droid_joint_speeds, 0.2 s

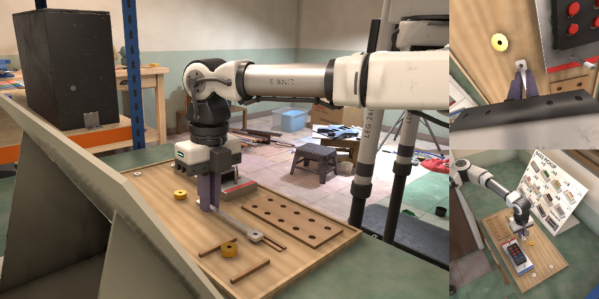R joints -34 94 93 108 87 86 20, 692 -164 22, 0 0 -100, -100 7 0, 9. Torso joints 647. Camera 1039 275 316, -62 -71 -32, -76 65 1

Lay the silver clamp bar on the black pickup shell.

[0.01, 0.00, 0.00, -0.02, 0.00, 0.00, 0.02, 1.00, 0.000]
